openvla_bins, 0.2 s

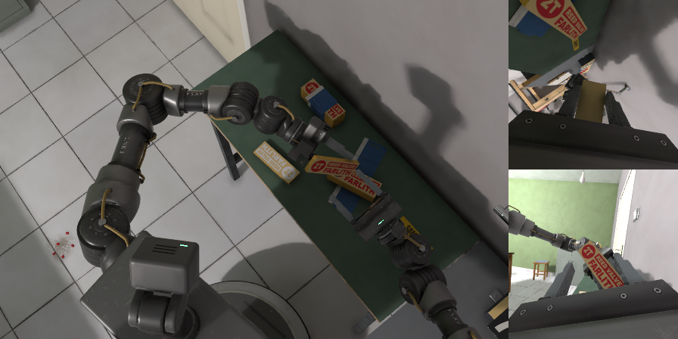R 213 40 1243, -70 -71 -2, 71 -69 -16, 72. L 211 -14 1304, 83 56 -3, 45 -70 -55, 44. Base. Camera 1400, -9 -36 -93

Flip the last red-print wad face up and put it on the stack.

125 125 129 148 144 117 168 128 130 129 119 127 138 89 128 128 128
